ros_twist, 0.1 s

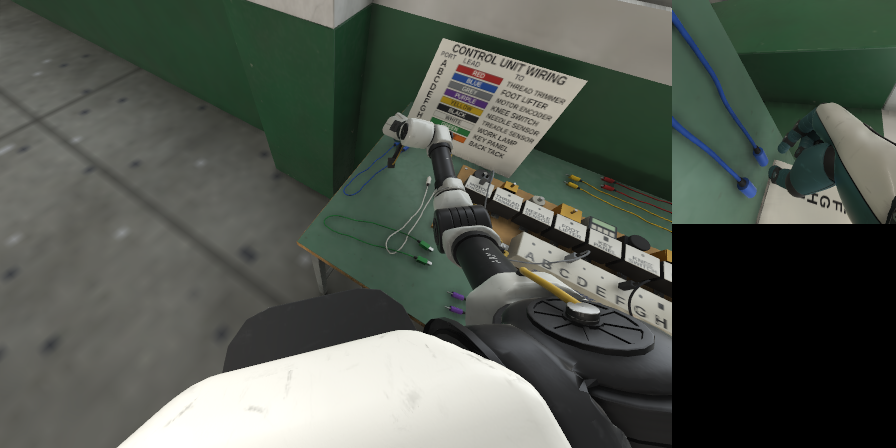R 706 -397 38, 39 -58 -72, 83 55 0, 8, tips 15 31 125, 15 64 125, 7 44 74, -9 40 66, -21 39 59. Base. Head -12 57. Camera 95 -19 614, 46 -11 -88, -21 -98 1

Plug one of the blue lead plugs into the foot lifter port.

twist: {linear: {x: 0.005, y: -0.005, z: -0.054}, angular: {x: 0.01, y: 0.00, z: -0.09}}
gripper: {position: 0.008}
thumb: {thumb_x: 0.000, thumb_y: 0.000, thumb_z: 0.000}
index: {index_x: 0.000, index_y: 0.000, index_z: 0.000}
middle: {middle_x: 0.000, middle_y: 0.000, middle_z: 0.000}
ring: {ring_x: 0.000, ring_y: 0.000, ring_z: 0.000}
little: {little_x: 0.000, little_y: 0.000, little_z: 0.000}
cmd_vel: {linear: {x: 0.000, y: 0.000}, angular: {z: 0.00}}
head: {pan: 0.00, tilt: 0.00}
